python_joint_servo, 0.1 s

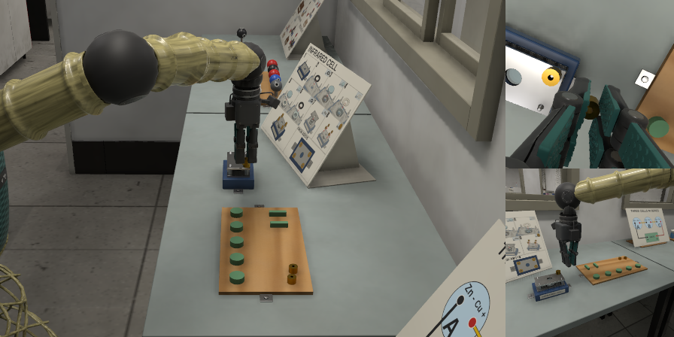R joints 118 13 66 90 -62 -75 -119, 747 106 109, 0 0 -100, 10 -99 0, 12. Torso joints 468. Camera 681 -1275 728, 6 90 -43, 100 -5 2
arm.servo_j([2.065, 0.236, 1.149, 1.564, -1.073, -1.310, -2.084])
arm.gripper.move(0.012)
torso.move(0.468)

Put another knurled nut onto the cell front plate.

arm.servo_j([2.040, 0.161, 1.198, 1.529, -1.083, -1.328, -2.233])
arm.gripper.move(0.000)
